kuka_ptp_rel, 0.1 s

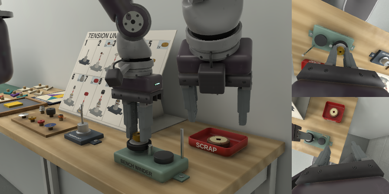R joints 40 19 42 110 97 26 19, 375 -326 142, 42 21 -88, 44 -90 0, 66. L joints -46 48 34 65 0 33 57, 375 -141 64, 0 1 -100, -18 98 1, 24. Torso joints 832. Base. Camera -20 -567 280, 68 69 -24, 70 -71 -4

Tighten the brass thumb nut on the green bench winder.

R: PTP_REL {A1 -0.03, A2 -0.04, A3 0.03, A4 0.02, A5 0.05, A6 -0.01, A7 -0.02}
L: PTP_REL {A1 0.06, A2 -0.05, A3 0.00, A4 0.13, A5 0.07, A6 -0.06, A7 -11.47}
L: GRIP(0.1)
